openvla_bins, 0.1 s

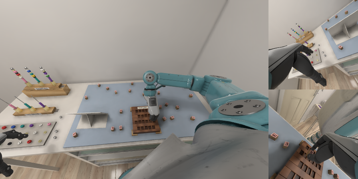R 98 153 513, 0 71 70, 8 70 -71, 5, tips 15 33 124, 16 60 125, 7 45 62. L -421 224 328, 0 71 70, 40 65 -65, 96, tips 15 12 123, 21 -106 124, 4 -106 125. Base. Head -35 45. Camera 551, 0 -71 -71

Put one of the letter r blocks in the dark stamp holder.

128 128 128 128 128 128 0 128 128 128 128 128 128 128 128 128 128 128 128 128 128 128 255 128 128 128 128 128 128 128 128 128 128 128 128 128 128
